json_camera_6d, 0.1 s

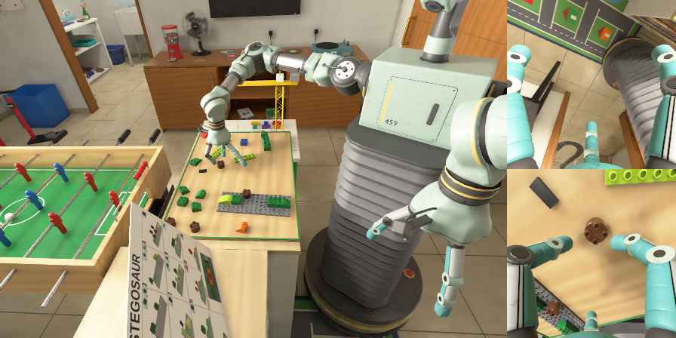R -128 -40 1100, 5 78 62, 89 -32 33, 104, tips 0 -34 146, 30 17 147, -98 56 127. L 280 145 444, 5 78 62, -78 -36 51, 142, tips 0 82 147, 71 -41 147, -71 -41 147. Base. Camera 708, -5 -78 -62
{"right": {"position": [-0.128, -0.040, 1.100], "rotation": [-0.455, -0.535, 0.712, 0.889, -0.318, 0.330], "gripper": 0.104, "thumb": [0.000, -0.034, 0.146], "index": [0.030, 0.017, 0.147], "middle": [-0.098, 0.056, 0.127]}, "left": {"position": [0.280, 0.145, 0.444], "rotation": [-0.621, 0.508, -0.596, -0.782, -0.358, 0.510], "gripper": 0.142, "thumb": [0.000, 0.082, 0.147], "index": [0.071, -0.041, 0.147], "middle": [-0.071, -0.041, 0.147]}, "base": [0.000, 0.000, 0.000]}

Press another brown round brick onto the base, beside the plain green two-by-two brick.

{"right": {"position": [-0.133, -0.045, 1.107], "rotation": [-0.426, -0.546, 0.721, 0.904, -0.298, 0.308], "gripper": 0.105, "thumb": [0.000, -0.034, 0.146], "index": [0.029, 0.016, 0.147], "middle": [-0.098, 0.056, 0.127]}, "left": {"position": [0.280, 0.145, 0.444], "rotation": [-0.621, 0.508, -0.596, -0.782, -0.358, 0.510], "gripper": 0.142, "thumb": [0.000, 0.082, 0.147], "index": [0.071, -0.041, 0.147], "middle": [-0.071, -0.041, 0.147]}, "base": [0.000, 0.000, -0.001]}
